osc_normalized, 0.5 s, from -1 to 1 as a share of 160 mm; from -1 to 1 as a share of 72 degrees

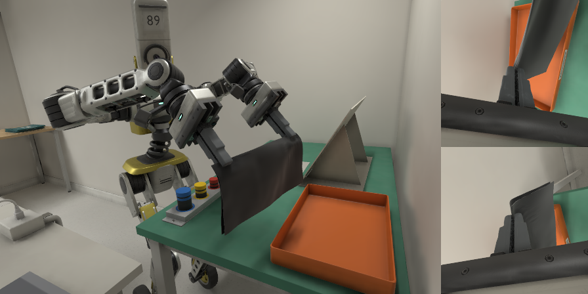R 697 -211 234, 70 7 -71, -71 -7 -71, 3. L 675 7 236, 70 6 -71, -70 -7 -71, 2. Base. Camera 1017 -466 366, -76 60 -25, 63 77 -7

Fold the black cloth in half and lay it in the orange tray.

[-0.004, -0.002, 0.001, 0.000, 0.000, 0.000, 0.89, 0.000, 0.000, 0.000, 0.000, 0.000, 0.000, 0.96, 0.666, 0.063, 0.144]
